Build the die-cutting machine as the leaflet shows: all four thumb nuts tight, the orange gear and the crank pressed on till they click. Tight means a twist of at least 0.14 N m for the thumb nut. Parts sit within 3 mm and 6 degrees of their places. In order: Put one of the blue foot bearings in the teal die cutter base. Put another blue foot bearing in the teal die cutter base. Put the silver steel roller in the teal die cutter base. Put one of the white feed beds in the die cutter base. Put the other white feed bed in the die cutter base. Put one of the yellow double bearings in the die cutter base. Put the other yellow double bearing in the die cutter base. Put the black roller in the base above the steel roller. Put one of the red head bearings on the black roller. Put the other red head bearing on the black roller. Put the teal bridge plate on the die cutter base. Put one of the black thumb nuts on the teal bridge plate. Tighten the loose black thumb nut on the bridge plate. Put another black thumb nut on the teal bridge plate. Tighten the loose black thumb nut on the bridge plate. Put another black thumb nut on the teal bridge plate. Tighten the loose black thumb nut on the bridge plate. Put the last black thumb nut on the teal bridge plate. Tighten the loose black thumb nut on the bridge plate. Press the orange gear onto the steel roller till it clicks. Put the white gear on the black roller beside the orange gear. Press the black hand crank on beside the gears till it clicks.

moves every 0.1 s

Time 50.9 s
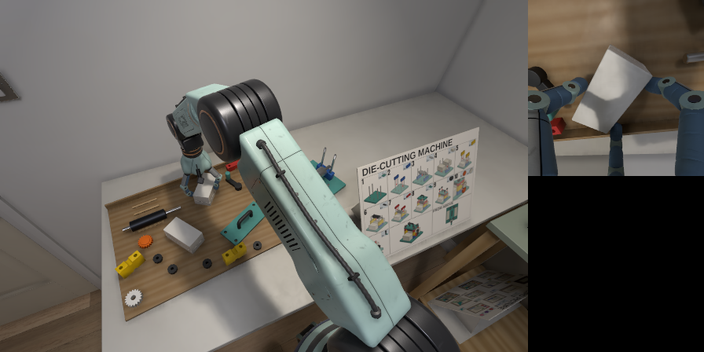C548 R447667391500600500402500519078t500453647i541523646m460524646e490559331 E461548

Rt500505500i496498500m504497500
Rt500499500i500500501m504498500
Rt500503500i497498500
Rt500510498i489493498m510493498
Rt500517497i482488495m516489496
Rt500518496i482488495m517488495
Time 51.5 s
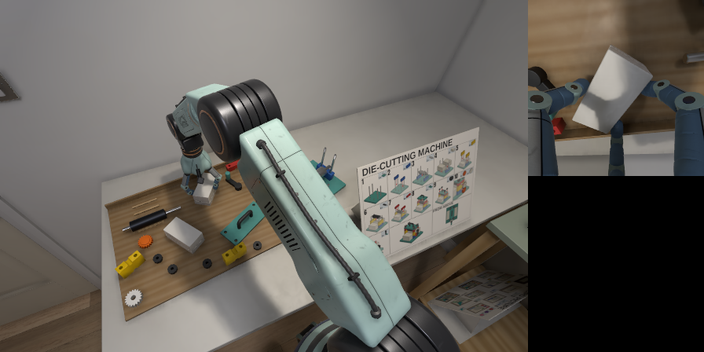C548 R447667391500600500402500519065t500456647i532521646m467521646e490559331 E461548

Rt500521495i486487495m515487495
Ri491487496m510487496
Rt500520496i493486497m507487497
Ri494486497m506486497
R500499500
R500492500i494485496m505485496
R500482500i495485497m505485497
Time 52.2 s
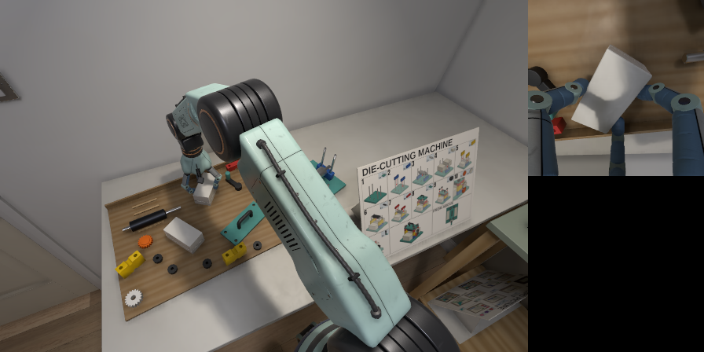C548 R447666391500600500402500519059t500455647i528520645m472519645e490559330 E461548

R501470500
R503462500500501500500t500521495i496485497m504485497
R514465500500503500500
R528473501499506500500i497485497m503485497
R542480502499509500500
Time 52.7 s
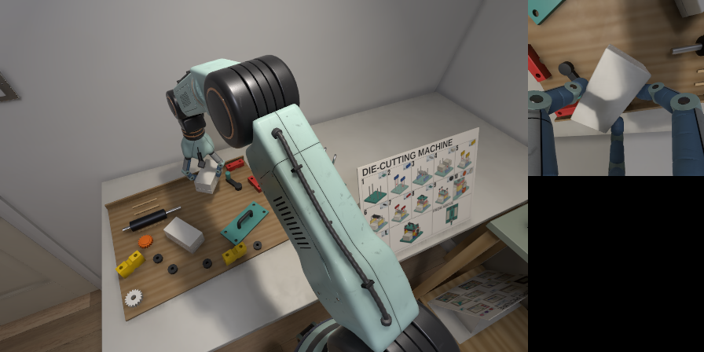C548 R453649391500600500403500524059t500454647i528518645m472518645e496548326 E461548

R553484502500510500500i498485497m502485497
R557486501500511499500
R558486501499512499500
R558487501499512499500
R558487502500512499500
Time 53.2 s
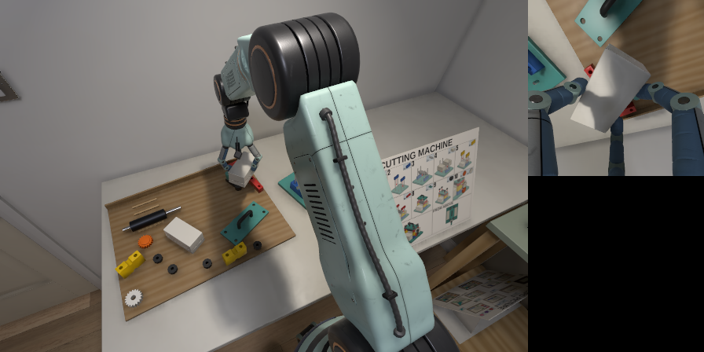C548 R483641392500600500410500544059t500454647i528518645m472518645e511535322 E461548

R558486502500512499500
R558486501499511499500
R558487501499511499500
R557487502500512499500
R557487502500512499500
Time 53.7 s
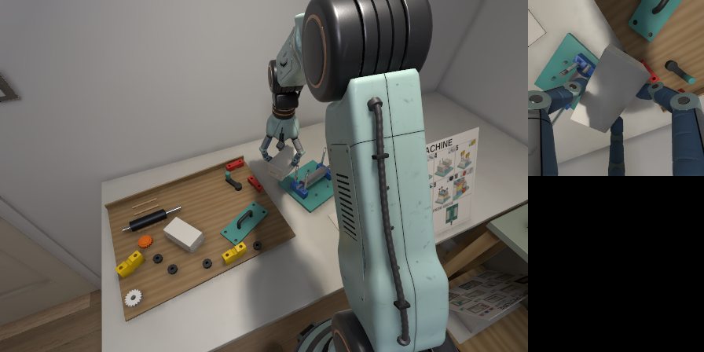C548 R515634392500600500422500562059t500454647i528518645m472518645e524527319 E461548

R558486502499512499500
R556487501499511499500
R552490501500510499500
R541500501500508499500
R529511501500506499500
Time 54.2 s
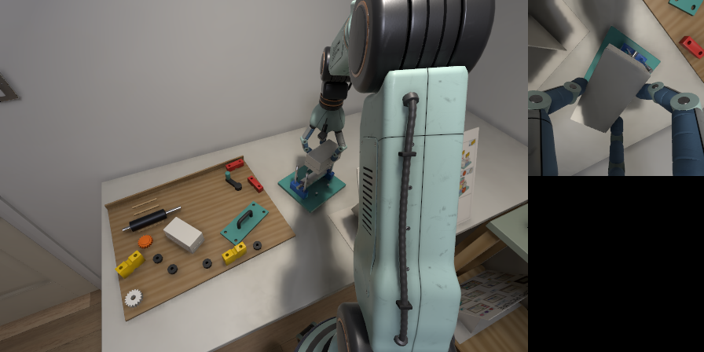C548 R543629393500600499435501576059t500454647i528518645m472518645e535525318 E461548

R515521501
R505525500500501499500
R500527500
R499527500
R499526500
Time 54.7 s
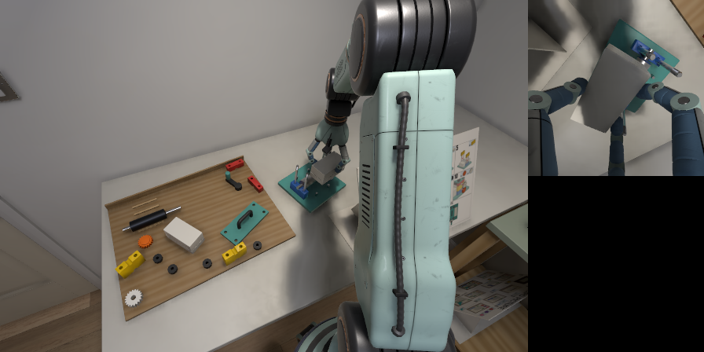C548 R547643393501600499438501578059t500454647i528518645m472518645e537530324 E461548

R500526500
R500527499
R500526499
R500522500
R500518500
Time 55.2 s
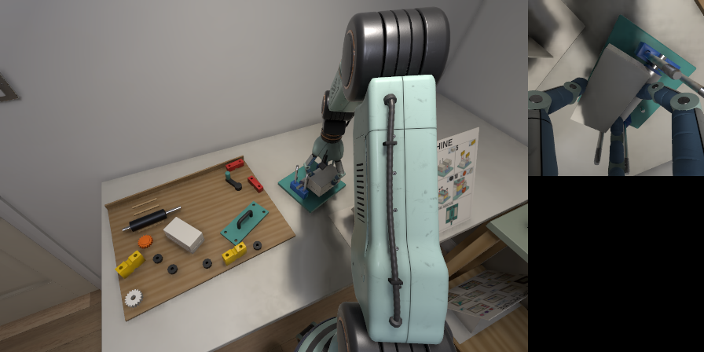C548 R547657393501600499438502578059t500454647i528518645m472518645e537536330 E461548

R500510500
hold
hold
R500500500
R500502500
R500503500500501499500
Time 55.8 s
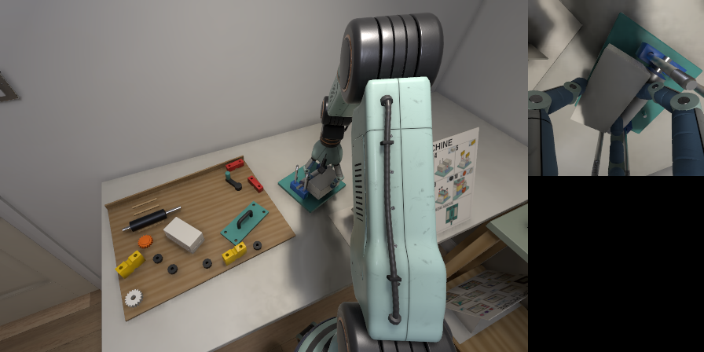C548 R547660393501600499438501578059t500454647i528518645m472518645e537538331 E461548

R500504500
R500504500500500499500
R500504500
R500504499501500501500
R501503498502500502500
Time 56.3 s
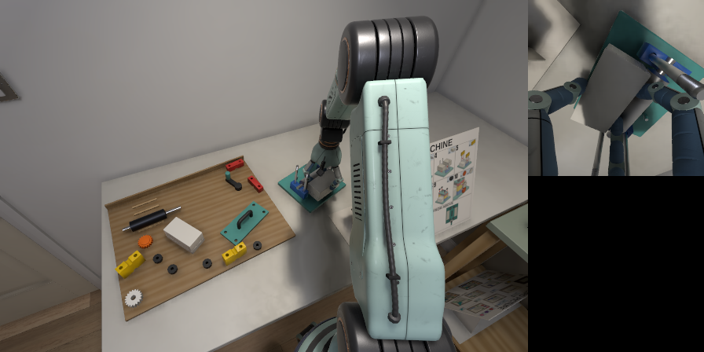C548 R547662393502600500438501579059t500454647i528518645m472518645e537539332 E461548

R501502498503500503500
R501502498504500503500
R502502498504500503500
R501502498503500503500
R501502498503500502500
